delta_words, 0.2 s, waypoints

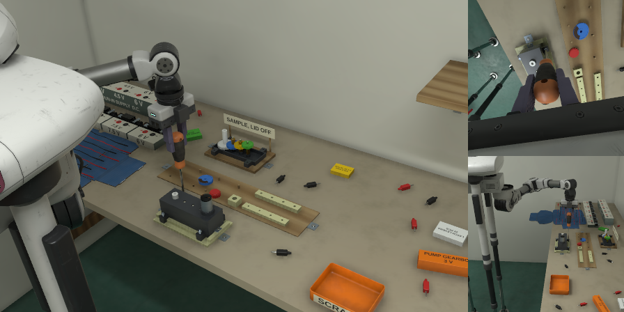R -186 691 1130, 0 100 -1, 67 0 74, 31. Camera 892, -3 55 84, 100 6 0

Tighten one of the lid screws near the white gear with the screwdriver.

R left 1 down 4 cw 14 close 9
